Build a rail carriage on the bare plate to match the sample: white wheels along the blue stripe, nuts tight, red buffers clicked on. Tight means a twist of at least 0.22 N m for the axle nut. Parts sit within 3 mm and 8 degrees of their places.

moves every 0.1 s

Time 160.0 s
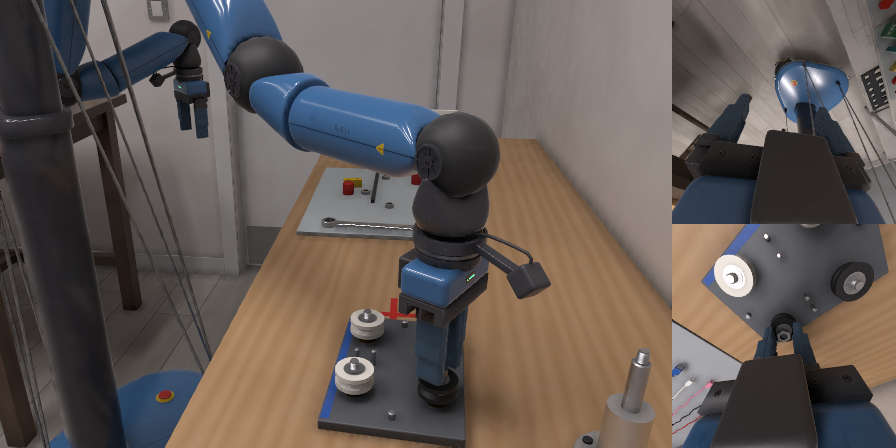C522 R528590380500600500561500579026e478523441 L410584613500600500559500419094e356544558

hold
R500500500500476499500
R500500499500451499500
R500500499500443500500
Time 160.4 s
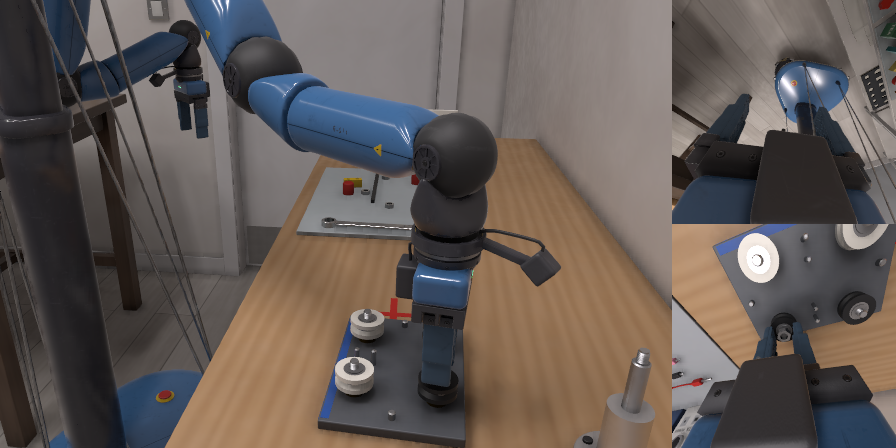C522 R528590379500600500518500598026e478523441 L410584613500600500559500419094e356544558

R500499500500442500500
R500499500500442500500
R500500500500443500500
R501500500500443500500
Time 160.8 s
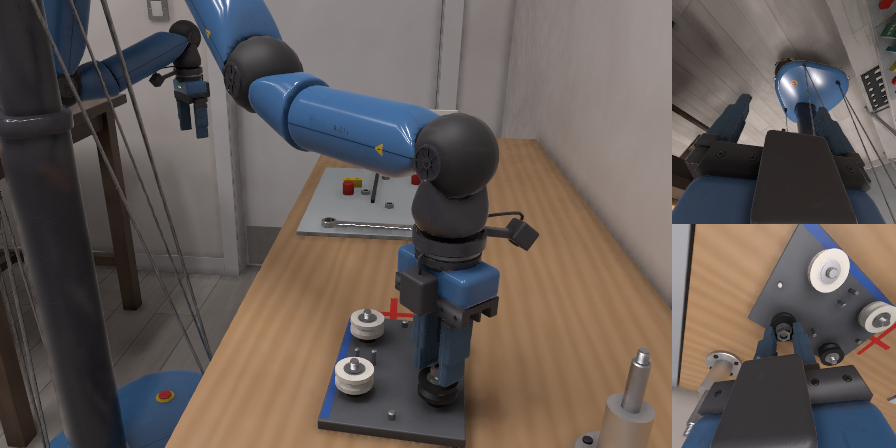C522 R528590379500600500435500576026e478523441 L410584613500600500559500419094e356544558

R501499500500442500500
R500499500500442500500
R500500500500443500500
R500500500500442500500
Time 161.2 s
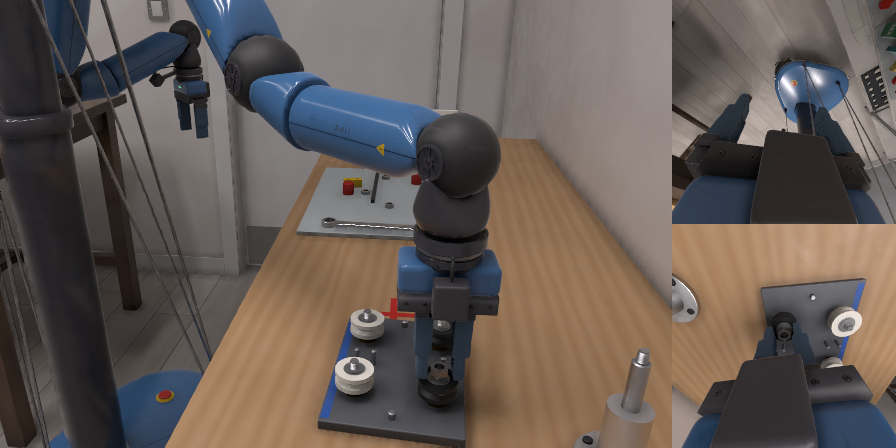C522 R528590379500600500400500497026e478523441 L410584613500600500559500419094e356544558

R500499500500442500500
R500500500500443500500
R500500500500443500500
R500499500500442500500
